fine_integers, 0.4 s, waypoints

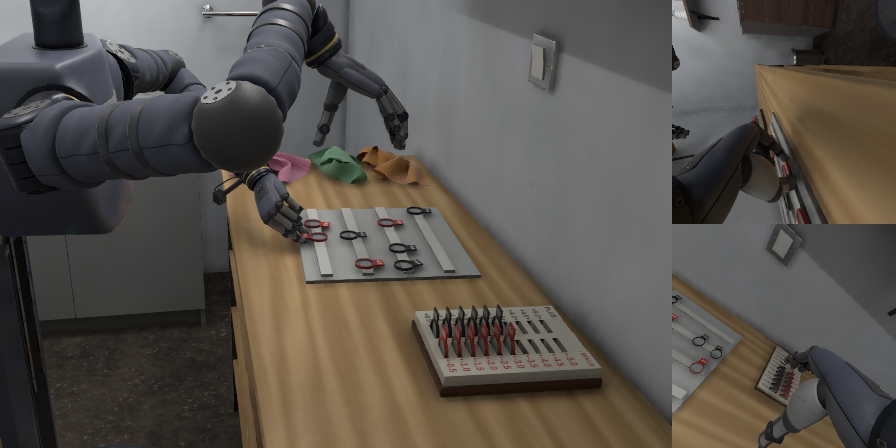R 495 -119 313, 0 0 -100, 100 0 0, 96, tips 15 -12 123, 21 106 124, 4 106 125, -13 107 122, -28 104 102. L 433 185 21, 76 -14 -64, 17 99 -1, 8, tips 15 -29 124, 15 -62 125, 6 -43 72, -10 -40 64, -21 -39 58. Base. Camera 335 -1170 627, 11 91 -39, 99 -11 3
49504,-11908,31322,22211,22216,-6,9600,1495,-1204,12306,2111,10564,12424,395,10632,12533,-1254,10668,12163,-2814,10435,10223,43326,18491,2072,1870,22556,-1026,848,1481,-2925,12415,1535,-6208,12491,632,-4338,7239,-981,-3999,6430,-2146,-3915,5786,0,0,0

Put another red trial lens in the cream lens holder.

49472,-11918,31322,22212,22216,-4,9600,1492,-1200,12307,2112,10562,12425,393,10631,12533,-1256,10666,12164,-2816,10434,10224,43916,18764,3822,1704,22977,-886,0,1562,-3694,12252,1598,-5614,12307,635,-4340,6845,-977,-3993,6035,-2046,-4015,5486,0,0,0
